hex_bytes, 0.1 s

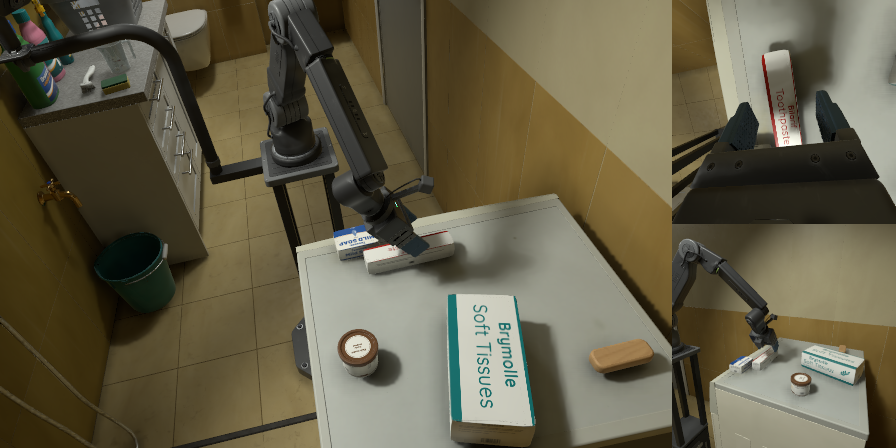R 54 699 693, 57 82 10, 18 0 -98, 72. Camera 1635, -10 68 72, 99 14 0

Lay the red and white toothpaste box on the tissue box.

7FF8007F48008008003BE
